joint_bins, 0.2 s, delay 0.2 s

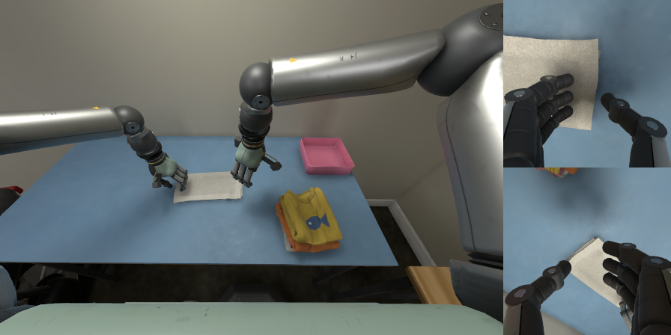R joints 115 13 -106 105 -70 17 38, 487 9 164, 7 7 -99, -81 58 -2, 39, tips 0 -29 145, 23 27 147, 0 27 147, -23 27 147. L joints 108 51 -124 100 -64 10 52, 531 311 40, 1 -9 -100, -8 99 -9, 34, tips 0 26 145, 23 -25 146, 0 -25 146, -23 -25 147. Torso joints 657. Base. Head 0 49. Camera 133 2 601, 66 0 -75, 0 -100 0

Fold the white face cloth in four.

128 128 128 128 128 128 128 79 128 128 128 128 128 128 128 128 128 128 128 128 126 128 128 127 130 127 128 67 128 128 128 128 128 128 128 128 128 128 128 128 128 128 128 128 128 128
